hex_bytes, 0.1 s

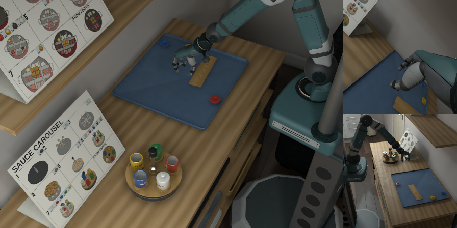R 53 1261 1429, 0 100 -1, -94 0 35, 24, tips 16 20 125, 15 73 126, 7 43 74. Base. Camera 1473, 0 73 69, 100 0 0

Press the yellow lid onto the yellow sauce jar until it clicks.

6DE860845801806883C01800800800800800800800800800800800800
